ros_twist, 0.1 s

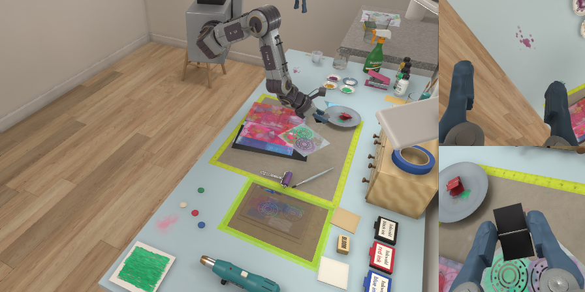R 479 -321 114, 78 20 -59, 25 -97 0, 30. L 370 323 293, 13 -4 -99, 43 -90 9, 72. Base. Camera 288 -1363 832, -14 74 -66, 98 19 0

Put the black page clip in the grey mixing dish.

right_twist: {linear: {x: 0.130, y: 0.207, z: -0.022}, angular: {x: -0.02, y: 0.01, z: 0.50}}
right_gripper: {position: 0.000}
left_twist: {linear: {x: 0.000, y: 0.000, z: 0.000}, angular: {x: 0.00, y: 0.00, z: 0.00}}
left_gripper: {position: 0.072}
cmd_vel: {linear: {x: 0.000, y: 0.000}, angular: {z: 0.00}}
